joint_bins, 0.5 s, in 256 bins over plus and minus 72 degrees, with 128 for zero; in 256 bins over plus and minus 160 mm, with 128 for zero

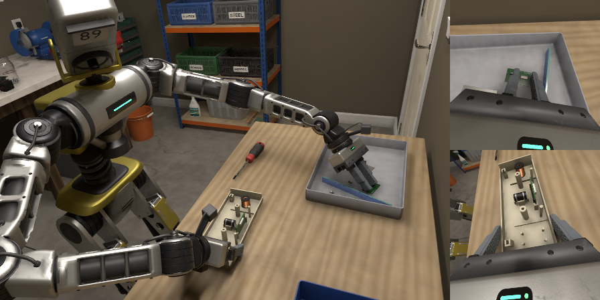R joints 61 59 -78 99 -58 53 -72, 424 -141 19, -1 77 -64, 100 1 0, 99. L joints 72 20 -72 39 -103 39 -8, 737 185 25, 65 -27 -71, -38 -92 0, 24. Torso joints 388. Base. Camera 719 -639 622, -38 77 -51, 91 39 -10

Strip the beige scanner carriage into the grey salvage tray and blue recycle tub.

128 128 128 128 128 128 128 207 137 137 127 149 126 141 138 55 128 128 128 128
